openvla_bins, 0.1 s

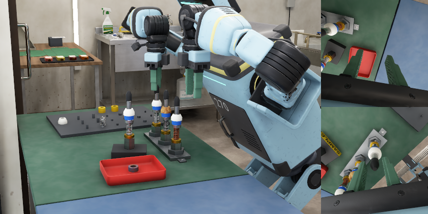R -15 -74 1609, 0 97 26, 31 -24 92, 32. L 93 -42 1300, -1 97 25, 34 24 -91, 46. Base. Camera 531, 1 -97 -25

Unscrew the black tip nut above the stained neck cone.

129 117 122 128 132 129 75 128 128 128 128 128 128 106 128 128 128
